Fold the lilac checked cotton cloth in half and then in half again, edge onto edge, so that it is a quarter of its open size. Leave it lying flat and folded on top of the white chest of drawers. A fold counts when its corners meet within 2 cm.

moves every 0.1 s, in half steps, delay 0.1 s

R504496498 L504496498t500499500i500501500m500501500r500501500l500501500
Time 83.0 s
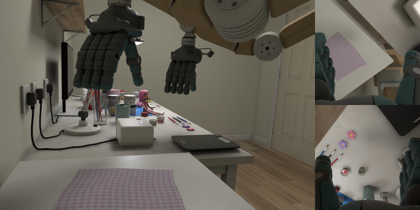C508 R531518513499600500451500413157t500404681i543593684m514593684r486593684l457593684e607472481 L474508406499600500549500587156t500597680i543407683m514407683r486407683l457407683e537470359

L504502498501508503500t500494500i500506500m500506500r500506500l500506500
L504510498501522503500t500488500i500512500m500512500r500512500l500512500
L506520494501540505500t500488500i500512500m500512500r500512500l500512500
L507526492499554509500t500489500i500511500m500511500r500511500l500511500
L509532489499562509500t500490499i500511500m500511500r500511500l500511500
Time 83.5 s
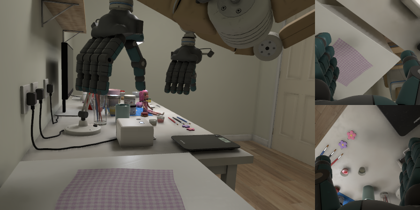C508 R531518513500600500451500413157t500404681i543593684m514593684r486593684l457593684e607472481 L474511405496600501567502574141t500586681i543419684m514419684r486419684l457419684e538473358

L510532490498564508500t500490500i500511500m500511500r500511500l500511500
L514532487495564509500t500490500i500511500m500511500r500511500l500511500
L515530486495562509500t500490500i500511500m500511500r500511500l500511500
L518530485493564508500t500490500i500511500m500511500r500511500l500511500
L520528481492564507500t500490500i500511500m500511500r500511500l500511500
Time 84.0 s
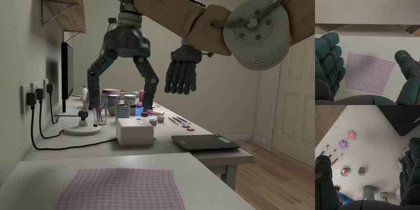C508 R531518513500600500451500413157t500404681i543593684m514593684r486593684l457593684e607472481 L476521402489599501597511522112t500573681i543435684m514435684r486435684l457435684e545484354

L523528481493562505500t500490500i500511500m500511500r500511500l500511500
L524528479491562504500t500490500i500511500m500511500r500511500l500511500
L525526477489564503500t500490500i500511500m500511500r500511500l500511500
L528526475487564502500t500490500i500512500m500512500r500512500l500512500
L532526472486564501500t500490500i500512500m500512500r500512500l500512500
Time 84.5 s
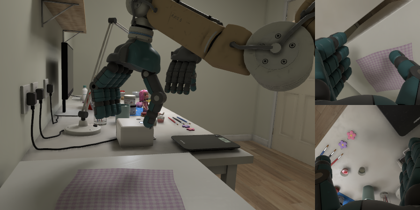C508 R531518513500600500451500413157t500404681i543593684m514593684r486593684l457593684e607472481 L482529396485599501591514461084t500560681i543451684m514451684r486451684l457451684e553493349

L533524471486562501500t500489500i500512500m500512500r500512500l500512500
L535522472487562499500t500489500i500506500m500506500r500506500l500506500
L536522470486562496500t500489500i500506500m500506500r500506500l500506500
L537522468486562496500t500488499
L540522467486562496500t500497499i500503499m500503499r500503499l500503499
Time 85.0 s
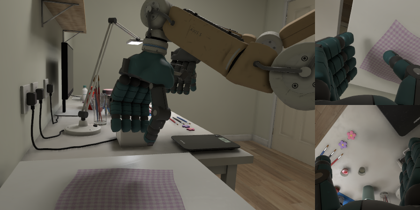C508 R531518513500600500451500413157t500404681i543593684m514593684r486593684l457593684e607472481 L490535389484599497558507419060t500548681i543462684m514462684r486462684l457462684e562501345

L535516472487552495500t500489497i500506498m500506498r500506498l500506498
L524510482490536497500t500495500i500501500m500501500r500501500l500501500
L512504491496520500500t500493499i500502500m500502500r500502500l500502500
Lt500487497i500504499m500504499r500504499l500504499
Lt500499500i500498500m500498500r500498500l500498500
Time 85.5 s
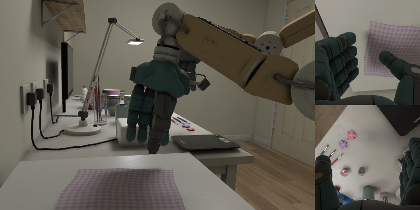C508 R531518513500600500451500413157t500404681i543593684m514593684r486593684l457593684e607472481 L497540383485599494520497402046t500539680i543467683m514467683r486467683l457467683e570506341

Lt500502501
hold
hold
L504496498
L504494498
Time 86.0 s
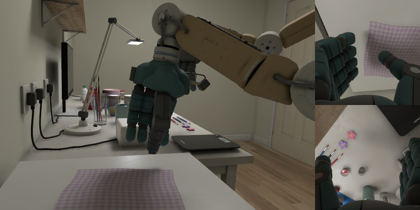C508 R531518513500600500451500413157t500404681i543593684m514593684r486593684l457593684e607472481 L497540383485599494520497402046t500537680i543465683m514465683r486465683l457465683e570506342

L504494498
hold
hold
L500504472499504495500
L497514445497506489500
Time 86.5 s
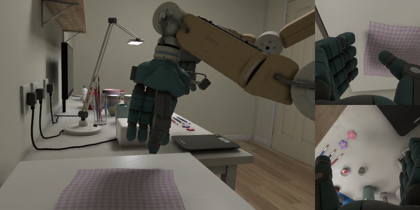C508 R531518513500600500451500413157t500404681i543593684m514593684r486593684l457593684e607472481 L498540382485599494519497402047t500538680i543465683m514465683r486465683l457465683e570506341

L495518437498506487500
L493518443497506489500
L491518451495506488500
L492518458494506487500
L490516464493506489500
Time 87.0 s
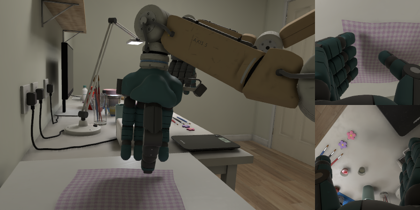C508 R531518513500600500451500413157t500404681i543593684m514593684r486593684l457593684e607472481 L495545367496600491513491401047t500538680i543465683m514465683r486465683l457465683e564503329

L490514469492506491500
L494506483
L499500495498502499500
hold
L504496500
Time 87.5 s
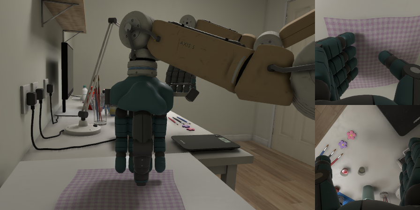C508 R531518513500600500451500413157t500404681i543593684m514593684r486593684l457593684e607472481 L493549362502599486508486401047t500538680i543465683m514465683r486465683l457465683e560501327

hold
L503502499
L502506501
L502508501
L503508499
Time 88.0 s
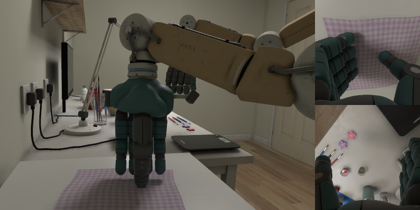C508 R531518513500600500451500413157t500404681i543593684m514593684r486593684l457593684e607472481 L493550362502599486508486401047t500538680i543465683m514465683r486465683l457465683e561501327

L503508499
L504506500
L504506500
L503496499
Ll500499501
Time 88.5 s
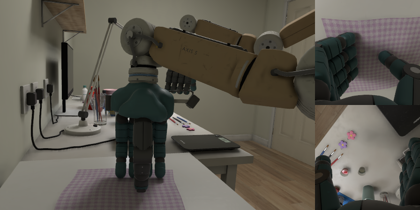C508 R531517513500600500451500413157t500404681i543593684m514593684r486593684l457593684e607472481 L494552362501599487508487401046t500538680i543466683m514466683r486466683l457466683e562502327

hold
hold
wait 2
L503498499
L503502499499500502500
L503506499
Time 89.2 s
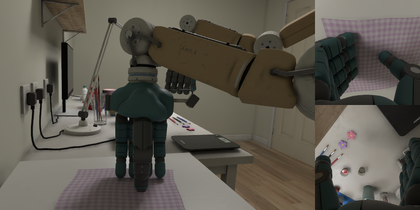C508 R531518513500600500451500413157t500404681i543593684m514593684r486593684l457593684e607472481 L493552362501599486508486401047t500538680i543465683m514465683r486465683l457465683e562502327

L504508500
hold
hold
L505508503r500499501
L509508512r500498501
L516508525499498497500i500498501
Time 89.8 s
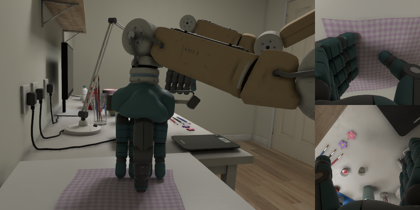C508 R531518513500600500451500413157t500404681i543593684m514593684r486593684l457593684e607472481 L493552362500599487508487401045t500538680i543466683m514466683r486466683l457466683e562502328

L523508536i500497501l500497502
L528508544497498498500r500497501
L529508546497496498500i500496501r500496501l500496501
L530508545l500495501
L528508544499498497500i500495501r500495501l500495502
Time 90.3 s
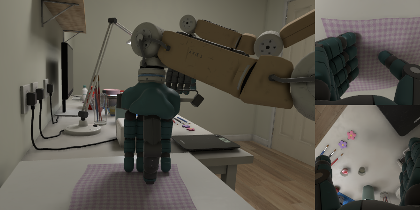C508 R531518513500600500451500413157t500404681i543593684m514593684r486593684l457593684e607472481 L498552372500599487511487401045t500538680i543467683m514467683r486467683l457467683e565504336

L528508544499498497500
L528508544497496498500l500495502
L528508544
L529510546499498497500i500495501r500495501l500495502
L530508545499498497500
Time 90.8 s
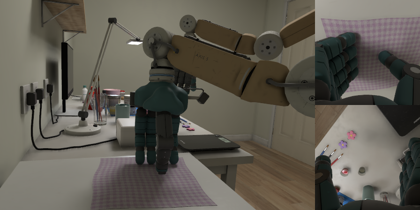C508 R531518513500600500451500413157t500404681i543593684m514593684r486593684l457593684e607472481 L503552383501599487514487402046t500538680i543466683m514466683r486466683l457466683e569505346

L528508544497498498500
L525508540497498498500i500495501r500495501l500495502
L521508531
L515510518
L510510506l500495502
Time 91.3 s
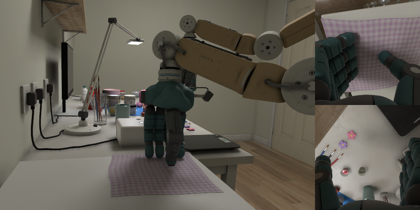C508 R531518513500600500451500413157t500404681i543593684m514593684r486593684l457593684e607472481 L508552394501599487516487402046t500538680i543465683m514465683r486465683l457465683e573504355

hold
hold
L505490496502500501500r500496501
L505480496502500504500t500503500i500492501m500497500r500492501l500492502
L498474499502500508500i500497500r500497500l500496500
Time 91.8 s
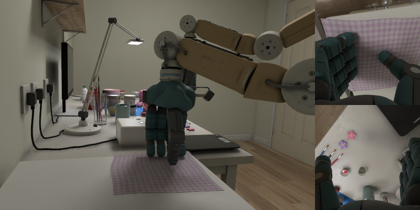C508 R531518513500600500451500413157t500404681i543593684m514593684r486593684l457593684e607472481 L510552396501599488516488402048t500538680i543463684m514463684r486463684l457463684e574505355

L493474505498502511500t500503500i500499499r500499499l500499499
L479472520492504509500t500505500i500498499m500499499r500499499l500498499
L467472537486502508500t500504500i500499499l500499499
L462474545481500505500t500507500i500495500m500495500r500495500l500495500
L465476545477500500500t500503500i500498500m500498500r500498500l500498500
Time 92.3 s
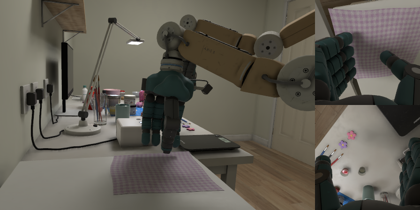C508 R532517513499600500451500413157t500404681i543593684m514593684r486593684l457593684e607472481 L506546399493599485515487402055t500541680i543460683m514460683r486460683l457460683e572502361

R504496498 L474474538479500500500t500508500i500493500m500493500r500493500l500493500
L483476525482500499500t500503500i500498500m500498500r500498500l500498500
L490480513485498498500t500508500i500493500m500493500r500493500l500493500
L493480508485498498500t500507500i500494500m500494500r500494500l500494500
hold
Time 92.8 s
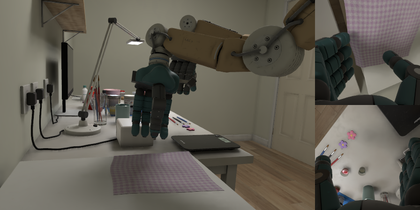C508 R531518513499600500451500413157t500404681i543593684m514593684r486593684l457593684e607472481 L498540409494594466516467407066t500547680i543455683m514455683r486455683l457455683e561487375

L501494498
hold
Lt500502500
L502498497500500500500
R502506497e488496500 L502508497e489496507
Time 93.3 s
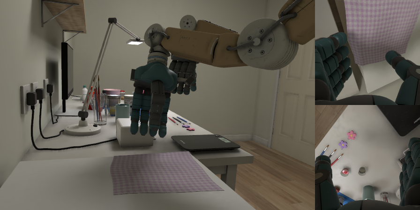C508 R532518513500600500451500413157t500404681i543593684m514593684r486593684l457593684e607472481 L497539410495592461516462409078t500553680i543449683m514449683r486449683l457449683e560484377

R502524497e488514500 L502524497e490514506
R502540497e491528499 L502538497e490528506
R502542497e491532499 L502540497e490532506
R502534497e490530501 L502534497e490532506
R502520497e490520501 L502522497e490522506
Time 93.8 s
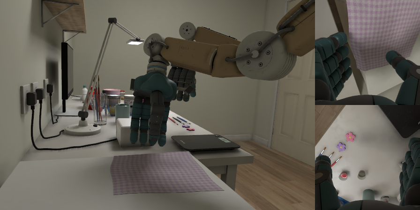C508 R531526513500600500451500413157t500404681i543593684m514593684r486593684l457593684e607480481 L497547410495592461517462409079t500554680i543449683m514449683r486449683l457449683e560492377

R502504497
hold
L502496497
hold
hold
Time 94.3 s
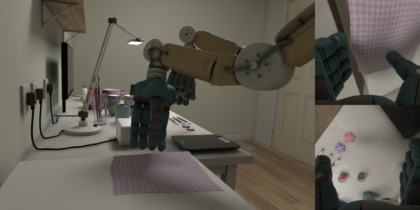C508 R531529513499600500451500413157t500404681i543593684m514593684r486593684l457593684e607484482 L497550410495592461517462409079t500554680i543449683m514449683r486449683l457449683e560496377

L504506498490500501500
L504516500481500501500
L506522501482500499500
L506524497488498500500
L506524485
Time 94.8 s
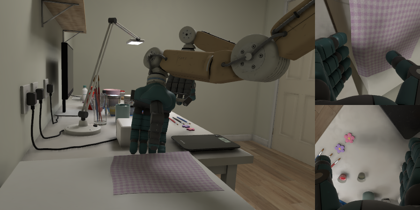C508 R531529513499600500451500413157t500404681i543593684m514593684r486593684l457593684e607484481 L497553410496587451517453414079t500554680i543449683m514449683r486449683l457449683e558490382

L509520475500500500500
L509512473
L508504479t500498500i500502500m500502500r500502500l500502500
L504496489t500496500
L504492498t500498500
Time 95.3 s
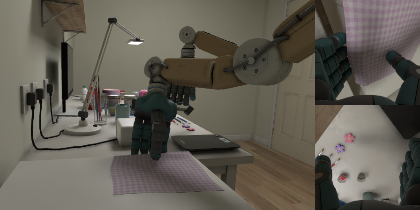C508 R531529513500600500451500413157t500404681i543593684m514593684r486593684l457593684e607484481 L498559406496586449518451415078t500554680i543449683m514449683r486449683l457449683e560494380

L502490501t500496500
L503492502t500489499i500505500m500505500r500505500l500505500
L502492501t500495500
L502492501t500495500i500505500m500505500r500505500l500505500
L502492501t500496500i500505500m500505500r500505500l500505500
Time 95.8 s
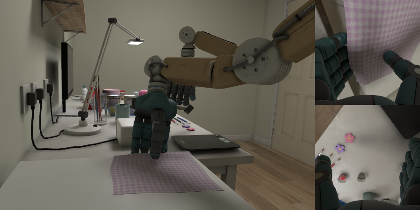C508 R531529513500600500451500413157t500404681i543593684m514593684r486593684l457593684e607484482 L498558407496586449517451415067t500547680i543454683m514454683r486454683l457454683e559493381

L503494502t500495500i500505500m500505500r500505500l500505500
L503494502i500505500m500505500r500505500l500505500
L502492501t500495500i500505500m500505500r500505500l500505500
L502492501t500495500i500505500m500505500r500505500l500505500
L502492501i500505500m500505500r500505500l500505500
